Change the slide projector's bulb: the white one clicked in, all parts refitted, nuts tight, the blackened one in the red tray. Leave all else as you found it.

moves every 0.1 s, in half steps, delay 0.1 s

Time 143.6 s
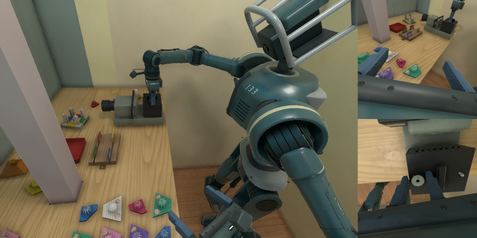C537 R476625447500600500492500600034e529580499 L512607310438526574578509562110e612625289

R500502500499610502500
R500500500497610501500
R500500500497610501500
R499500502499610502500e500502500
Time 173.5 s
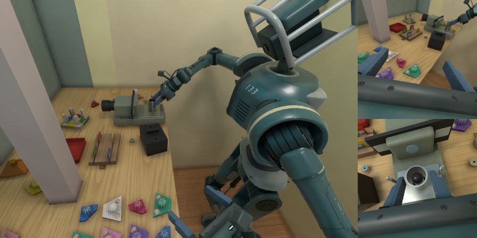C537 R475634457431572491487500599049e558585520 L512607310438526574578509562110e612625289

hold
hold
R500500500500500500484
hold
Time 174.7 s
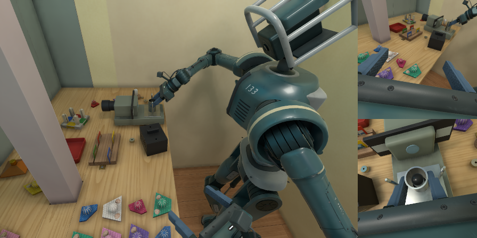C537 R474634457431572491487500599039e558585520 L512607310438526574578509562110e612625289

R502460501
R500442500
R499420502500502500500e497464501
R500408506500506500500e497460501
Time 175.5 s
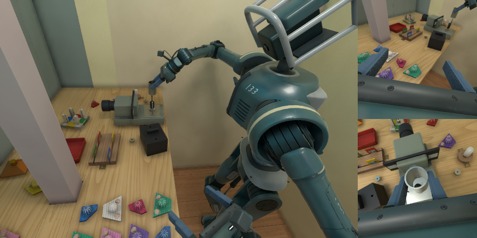C537 R474608463430571496494500600039e561575522 L512607310438526574578509562110e612625289

R493530590500524500500
R494554586500526500500
R495572572500526500500
R495584557502526501500
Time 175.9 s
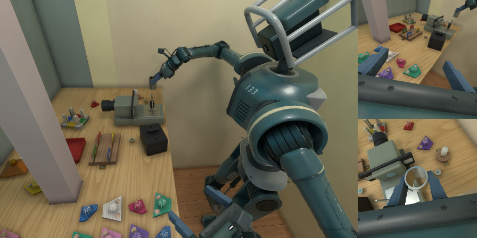C537 R472616482431572509512500599039e568578525 L512607310438526574578509562110e612625289

R496592541501524503500
R498594527499522502500
R500584515500516500500
R500570508500510500500
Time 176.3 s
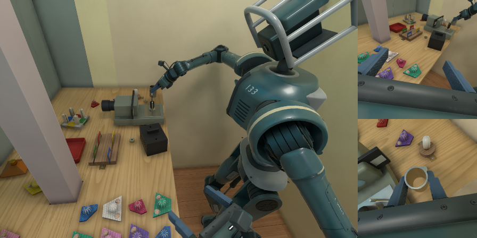C537 R472636490433572521529500596039e566585524 L512607310438526574578509562110e612625289

R501550504500506500500
R501536503500504500500e489508495
R500524500e494502498
R498514499
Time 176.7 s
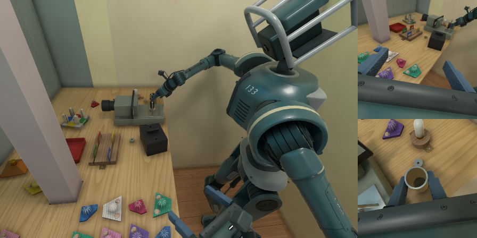C537 R472646491434572524534500594039e564587523 L512607310438526574578509562110e612625289

R500506500
hold
hold
hold
L494500505500502500500
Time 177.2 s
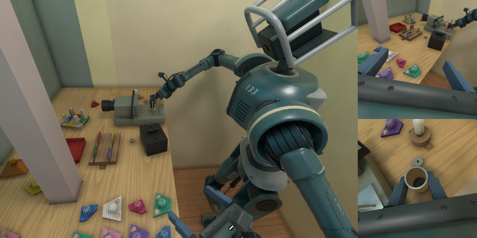C537 R472647491434571524533500594039e564587523 L512607310438526574578509562110e612625289

L488498513502504501500
L480496523503506503500
L473494532505508504500e465514491
L467492540505512504500e452516487
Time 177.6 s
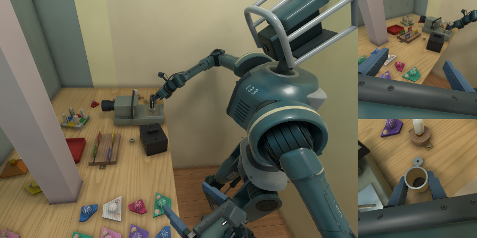C537 R472647491434571524533500594039e564587523 L508606314441523577580509559110e607626287

L462490549505514504500e443514480
L459488558505516506500e438510477
L458484567503518505500e430506476
L459482573501520504500e424500474
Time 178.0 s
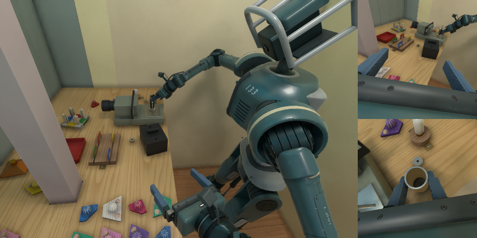C537 R472647491434572524533500594039e564587523 L500603327450519585587510549110e594628282

L462484576499520504500e420496475
L465486579497518503500e420490475
L469486580494518505500e418480475
L474488578491518503500e420470473
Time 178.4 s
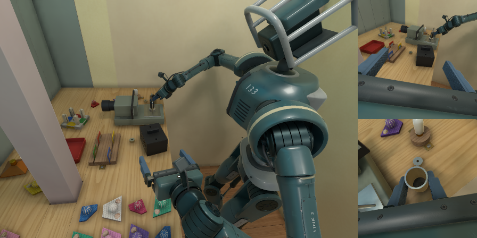C537 R472647491434572524533500594039e564587523 L492600344463520591593514535110e576626276

L478494571487516502500
L482500564484512503500
L485506556484510503500
L486510546482508503500e446446477
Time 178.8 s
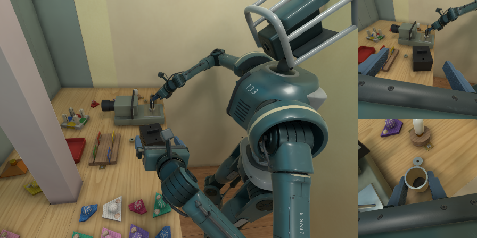C537 R472647491434572524533500594039e564587523 L488600358472529591595519523110e560617272

L486516533480504502500e455438476
L485520521480500502500e464438481
L484520512481498500500e475442480
L485520502483496501500e482444484
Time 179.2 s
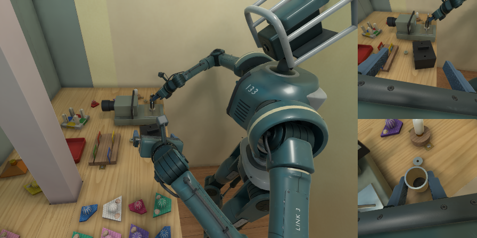C537 R472647491434572524533500594039e564587523 L484604363472542586595523519110e552604267

L483520493485494502500e493448483
L485518487485492502500e495454488
L486516485487492502500e499460489
L486514485489494503500e501464490
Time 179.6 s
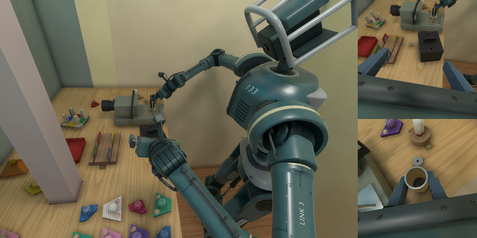C537 R472647491434572524533500594039e564587523 L481608361467551580594527521110e550594264

L488510484493494502500e504472493
L492508487494494500500e504480495
L494506492
L497502495
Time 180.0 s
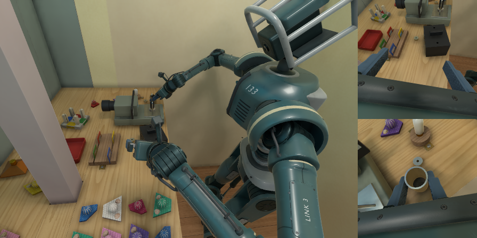C537 R472647491434572524533500594039e564587523 L479610358464554576593529524110e551589263

hold
hold
hold
R500502500500500500510 L499504510500500500460
R500500500 L497506522498498499460
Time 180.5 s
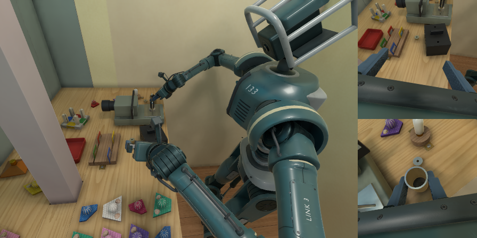C537 R472647491434572524533500594041e564587523 L479610358464554576593528524110e551590263

R505492497499500502500 L498510541499498497460
R513480493 L496516560499498496460
R526464485500496500500 L495522578498498493460
R534450473500490500500 L495524591499496491460
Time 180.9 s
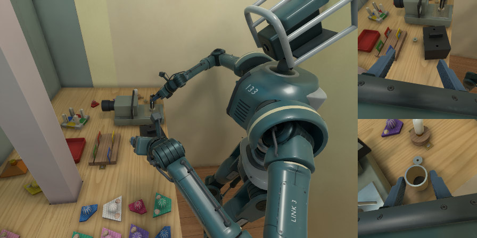C537 R474644490434571523533500594049e567586524 L478613368464556575593526525075e540601271

R532444449500480500500 L495526597497494489460
R529444425500470500490 L493526596498494487460
R522454415501466498500 L492526594498494487460
R517462413501466498500 L492528592496494486460e456576614
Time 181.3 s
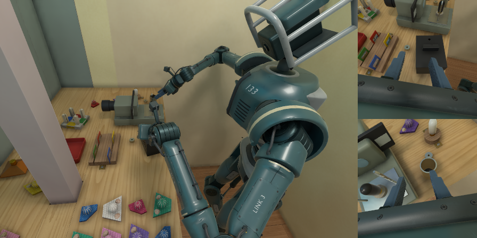C537 R481632477431571511516500599040e569582525 L477619390467560573594518528039e524613289

R510472415500470500500 L494528592496494486465e476600643
R503482423500476500500 L494528594496492486500e493590651
R494496446500486500500 L493528596498492487500e501564645
R488506471500494500500 L493528596498494487500e505542631
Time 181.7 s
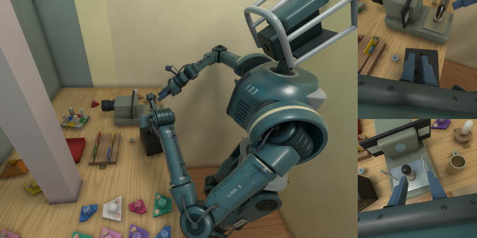C537 R483627460430571497496500600039e562582522 L475625410470566569594509532003e521631320

R493508489 L493530596497494489500e506524617
R499502497498498499500 L494530594497494491500e509512605
R500500500 L493530584498494493500e517510595
L492528567499496496500e525510583
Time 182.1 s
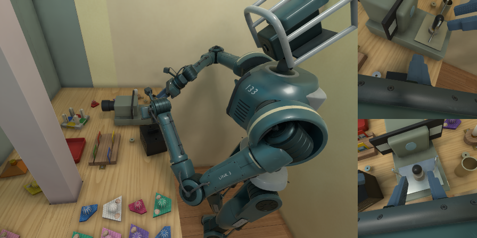C537 R482628458430572496494500600039e561583522 L474632431473570566593502536000e523635344

L492522546e523508560
L494514525500500500500e517504534
L496508511e510502516
hold
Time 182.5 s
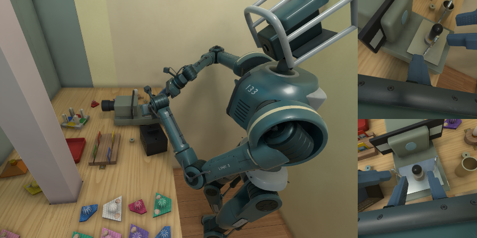C537 R481628458430572496494500600039e561583522 L473636440474571565593501536000e527636353

L500500500500498500500
hold
hold
R496506501 L497504503501502498500
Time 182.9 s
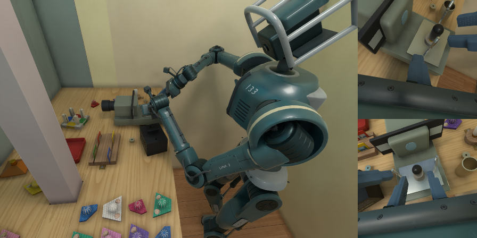C537 R481628458430572495494500600039e561583522 L472636440473571565593501537000e527636353

R489514501 L493512508503502499500e510504514
R481524500 L487522515e517506526
R475532501 L486528519e512502523
R475532499 L488526519
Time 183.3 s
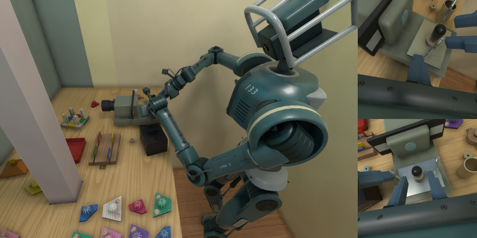C537 R478632458430572496494500600039e558585521 L471639442475570566593500536000e529637357

R478526497 L491520514
R484518499 L495514511
R487512500500500500472 L496514511
R493508502 L495516511
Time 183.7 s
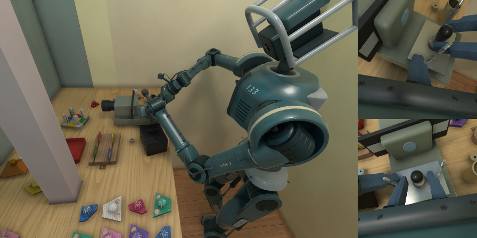C537 R474637457430572496494500600039e556587519 L469642444474570566593500536000e529636358

L494518513
hold
hold
hold
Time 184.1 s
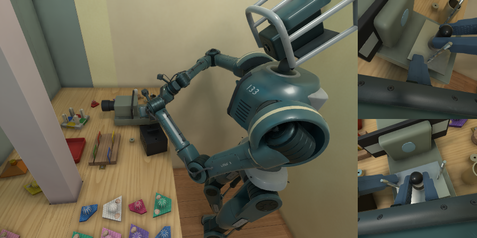C537 R474637457430571496494500600022e556587519 L469642444474570566593500536000e529636359

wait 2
R499500497 L495522511
R499498497 L497526510
R499492497 L498530508
R499488497 L498534508
R499482497 L498536508
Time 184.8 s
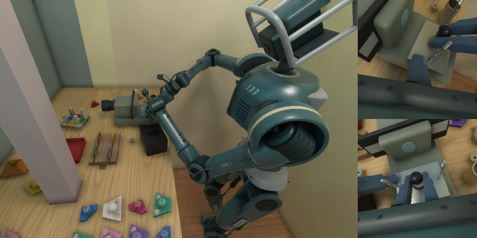C537 R474637458430572496494500600022e556587519 L469642444474569567593500536000e530637358

R499476497 L498538506
R498480499
R497488503
R497488503
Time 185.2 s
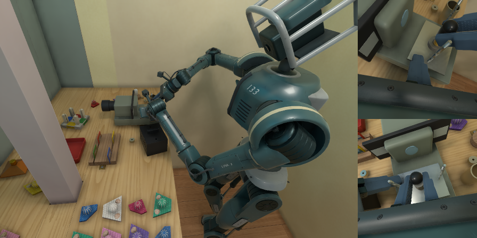C537 R474633457430571496494500600022e556585519 L469642444473568568593501536000e530637358

R497486503
R496482505
R496480505
R495480503
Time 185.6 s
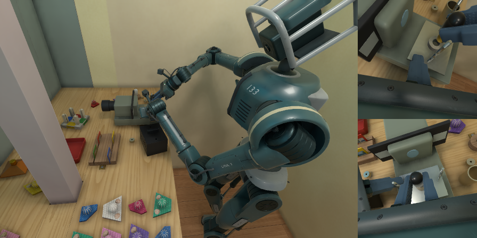C537 R474629457430571496494500600022e556583520 L469642444473568568593501536000e530637358

R495484503
hold
hold
R497504503
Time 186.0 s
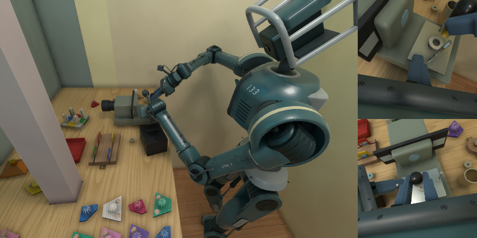C537 R474626457430571496494500600022e556582520 L469642444473568568593501536000e530637358

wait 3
R494504505
R492506506
R492506506
hold
hold
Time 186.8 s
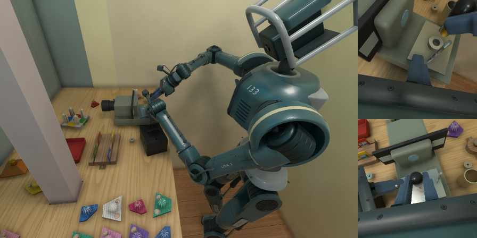C537 R474626457430571496494500600022e556583520 L469642444473568568593501536000e530637358

R497494503500502500500 L501512496
R493480502500504500500 L507486483
R489454495500508500500e480478492 L512468462496500499500
R486432483500514500500e462466482 L512456441499502504500
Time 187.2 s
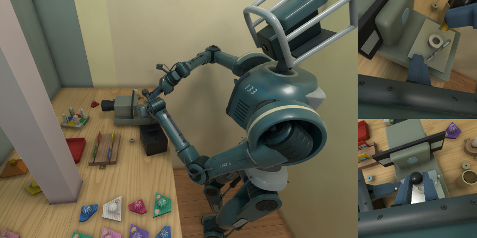C537 R472621458430571498497500600022e554580519 L471639441474570566593500536000e530638356

R480430477500518500500 L512460420500504506500e512518468
R475438478500516500500 L510464407502504507540e521522460
R480454483500510500500 L511466399503506509540
R489470488499506502500 L509466396503506511540
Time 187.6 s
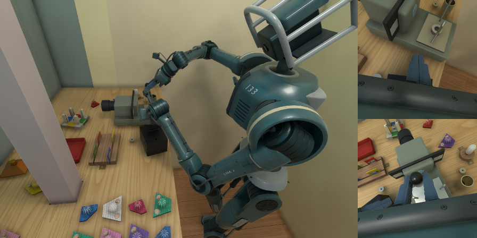C537 R468608453431572506508500600022e544574513 L473630422472567568594505533008e533642347

R495488494 L509466396504506514540
L509466396504508514533
L509468396503508516500
L509468396503508516500
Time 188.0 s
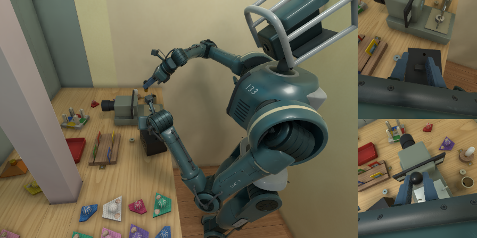C537 R467606452430571506509500600022e543573513 L475623399469562572595514529044e536644333

L509470396502506515500
R500500500 L509468396502506515500
L509468396502506513500
L509470398503506511500
